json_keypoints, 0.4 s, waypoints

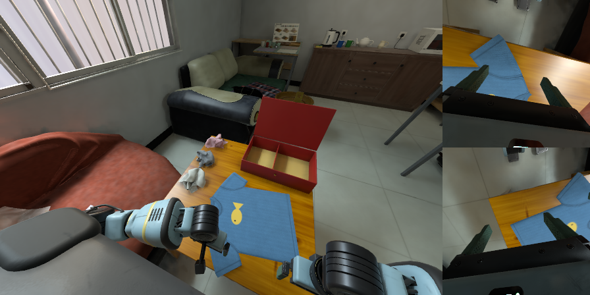R 333 -153 714, 0 0 -100, 0 100 0, 110. L 343 128 620, 0 0 -100, 0 100 0, 110. Base. Head 22 43. Camera 215 32 1238, 68 28 -68, 38 -93 0
{"right": {"points": [332.5, -152.4, 834.4, 332.5, -217.6, 714.5, 332.6, -87.6, 714.3]}, "left": {"points": [342.8, 128.1, 739.7, 342.8, 193.1, 619.7, 342.8, 63.1, 619.8]}, "base": [0.0, 0.0, 0.000], "head": [0.386, 0.743]}

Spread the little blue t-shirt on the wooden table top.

{"right": {"points": [332.2, -152.7, 834.4, 332.3, -217.8, 714.5, 332.4, -87.8, 714.4]}, "left": {"points": [342.6, 127.9, 739.9, 342.6, 192.9, 619.9, 342.7, 62.9, 619.9]}, "base": [1.8, 9.5, 0.000]}
